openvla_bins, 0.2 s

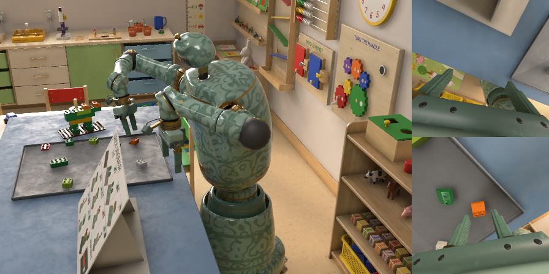R -313 -29 2003, 22 91 35, 36 -41 84, 45. L -110 77 1543, 0 90 43, -39 -39 83, 110. Base. Camera 893, 0 -90 -43

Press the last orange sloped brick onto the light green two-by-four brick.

137 136 125 128 137 130 103 128 128 128 128 128 128 255 128 128 128
